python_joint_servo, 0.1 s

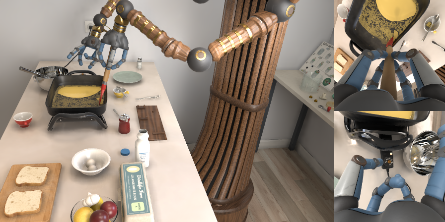R joints 87 101 -132 98 109 -20 72, 577 -684 137, 46 10 -88, 20 -98 0, 55, tips 0 -37 179, 141 0 160, 0 38 178, 26 0 113. L joints -13 58 -51 81 38 -104 122, 668 -285 284, 22 -14 -96, -61 -79 -2, 20, tips 0 20 178, 21 1 179, 0 -20 178, -19 0 178. Torso joints 545. Base. Camera 1450 920 844, -62 -61 -49, -73 68 8
right.servo_j([1.516, 1.760, -2.311, 1.705, 1.902, -0.341, 1.260])
right.gripper.move(0.055)
right.move_thumb(0.000, -0.037, 0.179)
right.move_index(0.141, 0.000, 0.160)
right.move_middle(0.000, 0.038, 0.178)
right.move_ring(0.026, 0.000, 0.113)
left.servo_j([-0.231, 1.021, -0.898, 1.419, 0.659, -1.816, 2.126])
left.gripper.move(0.020)
left.move_thumb(0.000, 0.020, 0.178)
left.move_index(0.021, 0.001, 0.179)
left.move_middle(0.000, -0.020, 0.178)
left.move_ring(-0.019, 0.000, 0.178)
torso.move(0.545)
base.move(0.000, 0.000, 0.000)

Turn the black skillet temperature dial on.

right.servo_j([1.517, 1.759, -2.310, 1.704, 1.903, -0.342, 1.257])
right.move_index(0.140, 0.000, 0.161)
left.servo_j([-0.197, 0.996, -0.909, 1.479, 0.624, -1.807, 2.133])
left.gripper.move(0.005)
left.move_thumb(-0.002, 0.005, 0.169)
left.move_index(-0.004, 0.001, 0.164)
left.move_middle(-0.001, 0.003, 0.164)
left.move_ring(0.006, 0.000, 0.162)
